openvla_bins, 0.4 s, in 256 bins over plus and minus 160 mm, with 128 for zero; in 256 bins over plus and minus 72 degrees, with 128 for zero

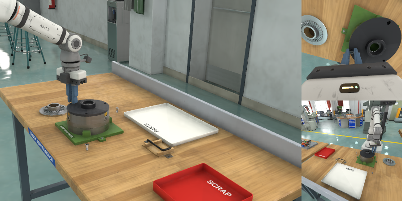R -304 -4 1325, -4 94 35, 86 21 -47, 13. Camera 580, 4 -94 -35

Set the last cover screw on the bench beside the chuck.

128 128 128 128 118 124 0
